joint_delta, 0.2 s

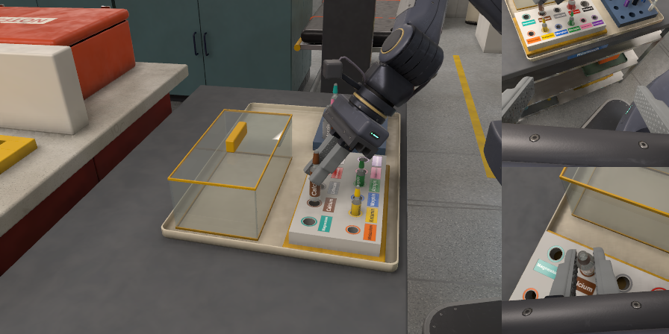R joints -13 50 27 91 93 -47 81, 591 35 905, 62 6 -78, 10 -99 0, 17. L joints -11 -36 -19 125 13 65 116, 273 218 1081, 43 -61 -66, -77 -63 8, 110. Torso joints 448. Camera 745 650 1287, -7 -86 -51, -99 11 -4

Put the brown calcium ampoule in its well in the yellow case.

R500505495504490505511497
